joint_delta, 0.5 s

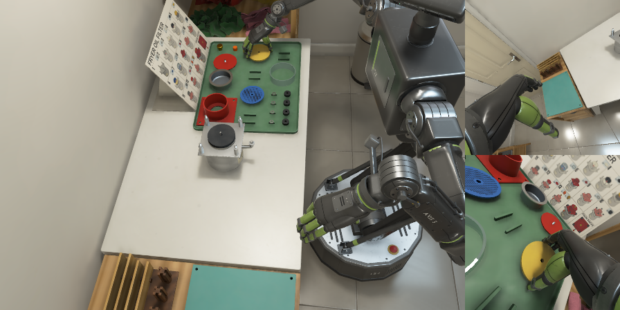R joints 24 77 -54 66 126 -27 -53, 422 -577 778, 1 1 -100, 99 17 1, 94, tips 15 -9 124, 21 100 126, 4 99 126, -13 94 121, -28 94 108. L joints 7 84 43 106 89 -103 13, 347 477 1218, 0 0 -100, -100 0 0, 96, tips 15 12 123, 21 -106 124, 4 -106 125, -13 -107 122, -28 -104 102. Torso joints 447. Base. Camera 501 878 2087, 4 -57 -82, -99 6 -9

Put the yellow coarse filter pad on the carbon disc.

R580596486688285476795484t500516503i500495500m500497500r500499500l500502500 B500500500
